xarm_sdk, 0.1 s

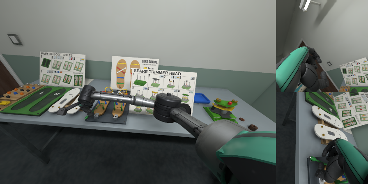R 605 35 41, 5 -12 -99, 90 43 0, 9, tips 17 30 106, 18 63 108, 7 44 75, -10 40 66, -21 39 60. L 479 233 598, 76 0 -65, -65 0 -76, 15, tips 17 -26 106, 17 -68 108, 7 -43 74, -10 -40 66, -21 -39 59. Base. Head -27 28. Camera 135 -41 471, 73 -40 -55, -44 -89 5
right.set_servo_cartesian([604.8, 35.0, 40.6, -179.8, 7.4, 115.6])
right.set_gripper_position(78)
right.move_thumb(17.0, 29.6, 106.1)
right.move_index(17.7, 63.1, 107.6)
right.move_middle(6.7, 43.6, 74.6)
right.move_ring(-9.9, 40.3, 65.5)
right.move_little(-21.4, 38.7, 59.5)
left.set_servo_cartesian([479.0, 233.0, 598.4, -130.7, -0.1, -90.2])
left.set_gripper_position(131)
left.move_thumb(17.2, -25.8, 106.4)
left.move_index(17.0, -68.2, 108.2)
left.move_middle(6.6, -43.1, 74.1)
left.move_ring(-9.9, -40.2, 66.1)
left.move_little(-21.5, -38.8, 59.5)
base.move(0.0, 0.0, 0.0)
head.move(-26.5, 27.6)

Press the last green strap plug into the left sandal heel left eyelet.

right.set_servo_cartesian([603.6, 37.2, 26.2, -179.6, 6.3, 119.6])
right.set_gripper_position(51)
right.move_thumb(18.0, 32.5, 105.1)
right.move_index(18.7, 58.1, 105.6)
right.move_middle(6.7, 43.6, 71.6)
right.move_ring(-9.9, 40.3, 63.5)
right.move_little(-21.4, 39.7, 57.5)
left.set_servo_cartesian([479.1, 233.1, 598.3, -130.7, -0.1, -90.1])
left.set_gripper_position(130)
left.move_thumb(17.4, -25.8, 106.5)
left.move_index(16.7, -68.2, 108.1)
left.move_middle(6.6, -43.4, 73.7)
left.move_ring(-9.9, -40.3, 65.6)
left.move_little(-20.9, -38.6, 59.3)
base.move(0.0, 0.1, 0.0)
